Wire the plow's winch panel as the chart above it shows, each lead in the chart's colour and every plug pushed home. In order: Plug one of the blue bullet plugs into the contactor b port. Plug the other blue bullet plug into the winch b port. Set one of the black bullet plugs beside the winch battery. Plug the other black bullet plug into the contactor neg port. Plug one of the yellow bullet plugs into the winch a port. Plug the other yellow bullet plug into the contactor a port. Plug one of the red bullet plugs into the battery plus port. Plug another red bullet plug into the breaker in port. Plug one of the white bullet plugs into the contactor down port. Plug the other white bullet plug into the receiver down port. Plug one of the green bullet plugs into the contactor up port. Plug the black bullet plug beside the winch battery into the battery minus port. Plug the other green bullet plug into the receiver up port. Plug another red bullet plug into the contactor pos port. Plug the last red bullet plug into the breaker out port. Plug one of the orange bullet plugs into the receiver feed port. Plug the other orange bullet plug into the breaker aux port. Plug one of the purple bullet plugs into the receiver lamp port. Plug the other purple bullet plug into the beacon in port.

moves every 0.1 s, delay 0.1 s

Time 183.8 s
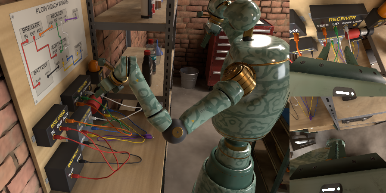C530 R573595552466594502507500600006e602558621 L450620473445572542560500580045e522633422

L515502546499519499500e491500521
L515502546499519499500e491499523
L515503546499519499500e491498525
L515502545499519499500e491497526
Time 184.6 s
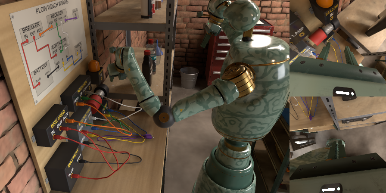C530 R573595552466594502507500600006e602558621 L464623515481576563596500529045e515631444

L519510532499518499500e499501521
L521514525498518500500e501503517
L522518518496518501500
L522520512494517503500
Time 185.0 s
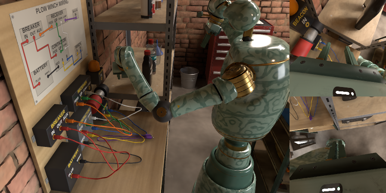C530 R573595552466594502507500600006e602558621 L473630525498579562600501502045e515632452

L524524506492517504500
L525526502492517504500
L526529498493517503500
L526531495493517503500e508515496
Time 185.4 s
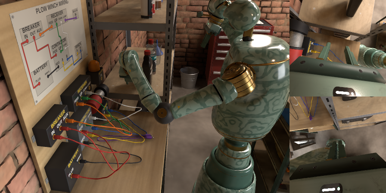C530 R573595552466594502507500600006e602558621 L483641526506584553598506479045e517636451

L527531494492516504500e509515496
L527531494492517504500e508514495
L527531494492517503500e508513495
L526531494492516503500e509513496
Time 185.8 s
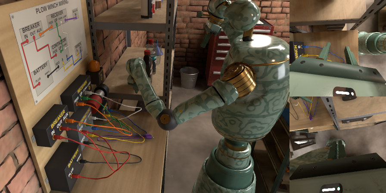C530 R573595552466594502507500600006e602558621 L495655524513591540589508454045e521643449

L526531493492517503500e510513497
L527531493493517503500
L526531493493517504500
L524530492492517504500e505506493
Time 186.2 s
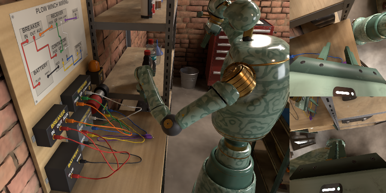C530 R573595552466594502507500600006e602558621 L506669520516595526573506432045e526649448

L521528489492517503500
L516525486493516503500
L512523483494516505500e504503488
L508519481495517506500e503501485
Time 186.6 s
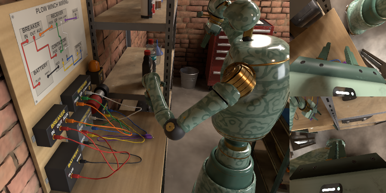C530 R573595552466594502507500600006e602558621 L514681515515598512553502416045e527651444

L504516477496517506500e508505484
L500514476497517507500e511507483
L496512474498517508500e508502478
L494510471498517508500e508500475
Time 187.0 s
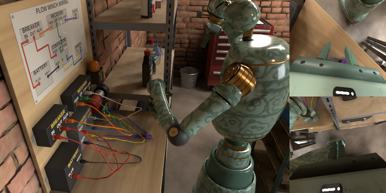C530 R573595552466594502507500600006e602558621 L514687504506600504529502404045e531653435

L492509470498516507500
L491508470498516507500
L491507472498516507500
L493506476498514507500
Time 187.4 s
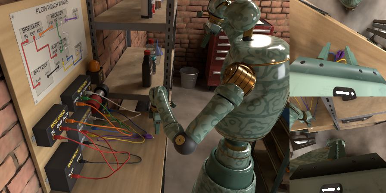C530 R573595552466594502507500600006e602558621 L510691491496600502504502400045e537654424

L496504486498508504500
L499501495
hold
hold
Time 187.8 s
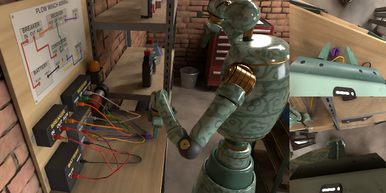C530 R573595552466594502507500600006e602558621 L509692487492600500497500400045e539654422

L493502500e502504504
L487505501
L487506501
L489507501
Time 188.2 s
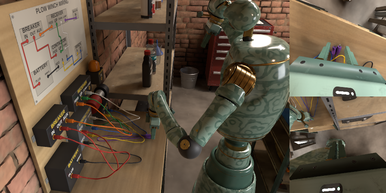C530 R573595552466594502507500600006e602558621 L504694488492600500497500400045e539656424

L493508500
L496508500
L498505500
hold
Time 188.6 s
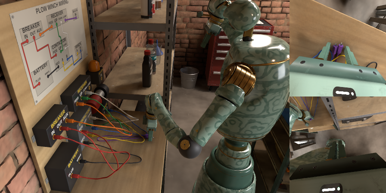C530 R573595552466594502507500600006e602558621 L502697488492600500497500400045e540657425

hold
L501499500501500500480
hold
hold
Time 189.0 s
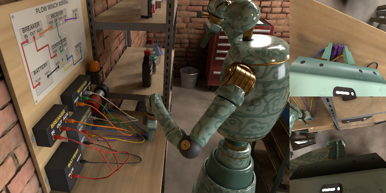C530 R573595552466594502507500600006e602558621 L502697488492600501497501400029e540657425

hold
L502499500
L513496501500500497500
L525493501499500493507
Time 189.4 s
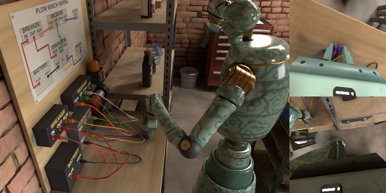C530 R573595552466594502507500600006e602558621 L504697488494600501497501400029e540656424

L531490501499500491500
L533488502500499490500
L533483506501496490500
L534478511501493490500
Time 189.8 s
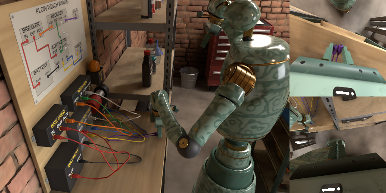C530 R573595552466594502507500600006e602558621 L518691489507600501500501400029e537652422

L534472515501490490500e482486505
L534469519501489490500
L534467521502488489500
L533466521502488489500
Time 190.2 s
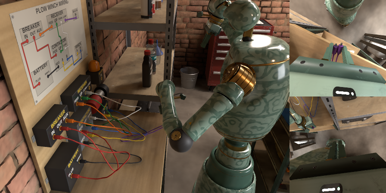C530 R573595552466594502507500600006e602558621 L535676498523597506518502402029e528645425

L533467520502488490500
L532468520502488490500
L528472518502490491500e490493516
L521478514501492493500e494496513
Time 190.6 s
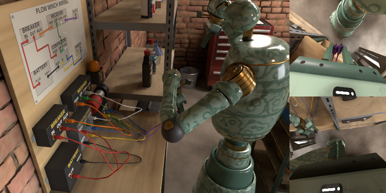C530 R573595552466594502507500600006e602558621 L546665505533594512532501405029e522640431

L512488507e497498507
L505496502e499499502
L501499500e500501500
Le499500499
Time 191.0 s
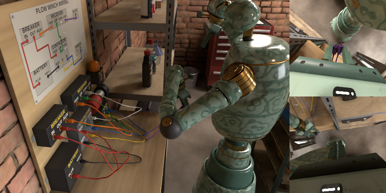C530 R573595552466594502507500600006e602558621 L549662507535593514536500407029e521639433

hold
hold
hold
hold
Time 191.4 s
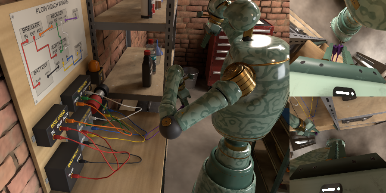C530 R573595552466594502507500600006e602558621 L549662507535593514536500407029e521639433

hold
L497496506501492499500
L494493512501484499500
L493492513501482499500
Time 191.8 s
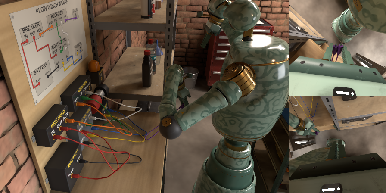C530 R573595552466594502507500600006e602558621 L548660510534592520550500413029e521639434

L493492513501483500500
L493492513501483500500
L493492512501482499500e499500504
L492493512501482499500
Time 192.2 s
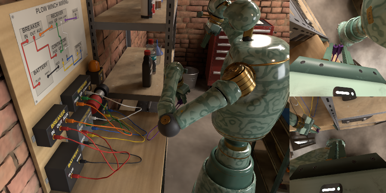C530 R573595552466594502507500600006e602558621 L545657515529592528569500428029e520638435

L491495511501483499500
L489496510501483499500
L487497510500482500500
L482499511500483500500
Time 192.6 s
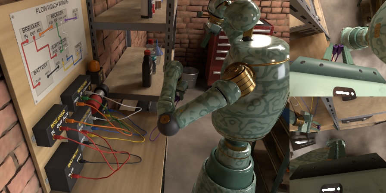C530 R573595552466594502507500600006e602558621 L540655520521591535586500449029e519637436

L475501512499483500500e499501505
L470504510499482501500
L469508508499482501500
L469510507499482500500
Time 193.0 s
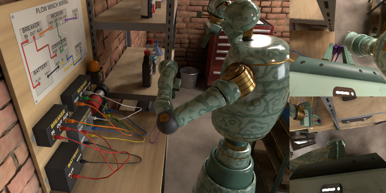C530 R573595552466594502507500600006e602558621 L527657525511592538596499473029e519637438

L469511506499482501500
L471513505499483501500e504507503
L472516504499483501500e505509505
L471521502496484500500e503507507
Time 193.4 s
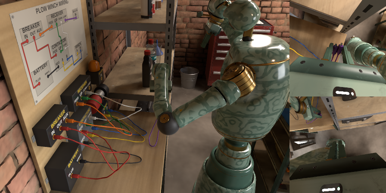C530 R573595552466594502507500600006e602558621 L514664527501593538600499500029e520639439

L472527500493487499500
L474532499492488499500
L475534498492488500500
L479533498492489500500
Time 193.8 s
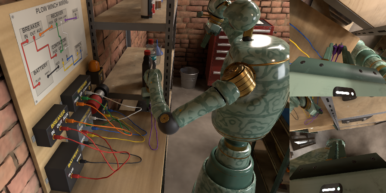C530 R573595552466594502507500600006e602558621 L502677527496596527598498520029e521642444

L483531498493491499500
L488527499494495499500
L492525501495498500500
L494522502496499500500
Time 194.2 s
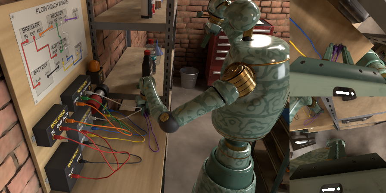C530 R573595552466594502507500600006e602558621 L496690527496598517596499529029e522644450

L496519502497499499521
L498511501
L500503500
hold
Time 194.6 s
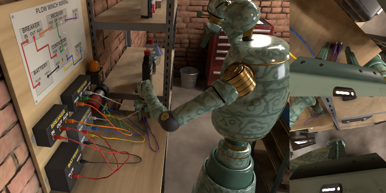C530 R573595552466594502507500600006e602558621 L494695528497599514595499530050e523645453

L500498499501500501500
L500493499507500503500
L501489498514500504500
L501488496517500505500e513512467
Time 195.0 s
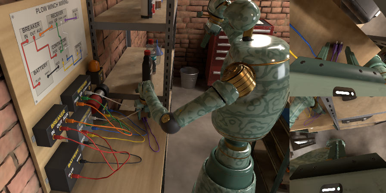C530 R573595552466594502507500600006e602558621 L494693527493597525595499530050e524647446

L500491493518500506500
L500495490518500506500
L501497488518500505500
L502498488517500505500
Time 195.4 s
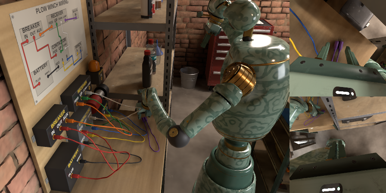C530 R573595552466594502507500600006e602558621 L495690523485585550595499530050e532652430

L501498488515500505500
L500498492510500503500
hold
hold
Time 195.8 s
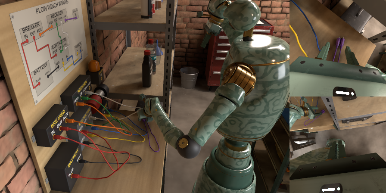C530 R573595552466594502507500600006e602558621 L495689520481576562595499530050e538653422

hold
L498501494500503500473
L495502489500505500500
L496501491500504500500
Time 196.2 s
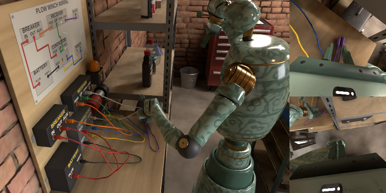C530 R573595552466594502507500600006e602558621 L493690517483576563596499526023e538652420

L499501497
L500505500
L501510500
L501512500
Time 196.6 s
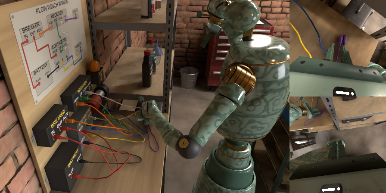C530 R573595552466594502507500600006e602558621 L493693517485576563597499525023e538652420

L501511500
L500506500
L501502500500500500515
L503500501
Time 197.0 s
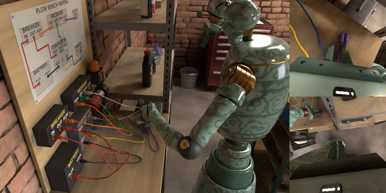C530 R573595552466594502507500600006e602558621 L493696517485576563597499525038e539653420

L506499502
L507499502
L507500501
hold
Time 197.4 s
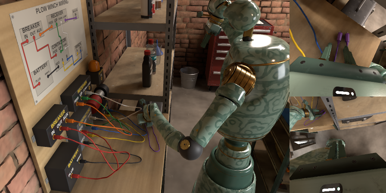C530 R573595552466594502507500600006e602558621 L496696517485576563597499525038e540654420

L501500501500500500487
L498499505
L496499510
L496500511
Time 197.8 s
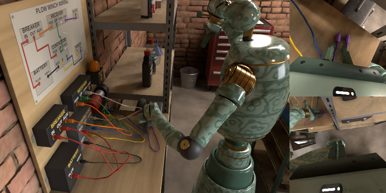C530 R573595552466594502507500600006e602558621 L495696520485576563597499525025e539654422

L496500511
L496499511
L497499511
L498499507
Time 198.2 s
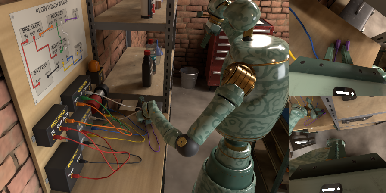C530 R573595552466594502507500600006e602558621 L493696525485576563597499525025e537655427

hold
hold
hold
hold
L500501499
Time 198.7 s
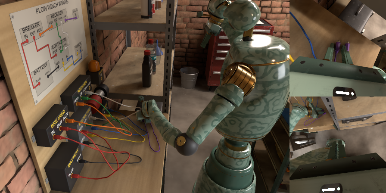C530 R573595552466594502507500600006e602558621 L493696525485576563597499525025e537655428

hold
hold
L500500500500500501475
hold
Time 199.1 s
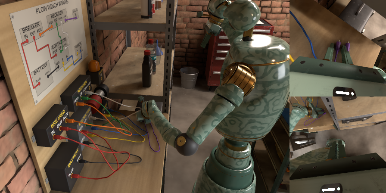C530 R573595552466594502507500600006e602558621 L493696525484576563597500525023e537656427

hold
hold
L500498500
L500487499499499500500
L499474498500497500500
